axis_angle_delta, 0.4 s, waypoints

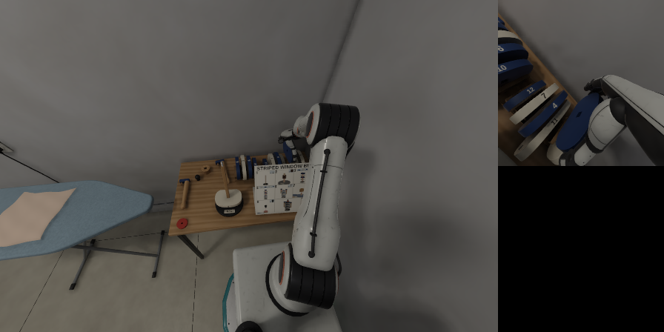R 738 -199 170, -7 -18 -98, 98 17 -10, 136, tips 23 -22 169, 32 170 167, 5 160 174, -22 181 159, -49 163 134. Base. Camera 19 145 920, 64 -8 -77, -13 -99 0

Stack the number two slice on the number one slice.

position: -3.0 2.4 7.0; rotation: -0.49 0.29 0.82 22.8; thumb: -0.1 0.7 0.2; index: 0.0 0.0 0.0; middle: 0.1 -0.9 0.2; little: 0.0 0.0 0.0
base: 0.0 0.0 0.0
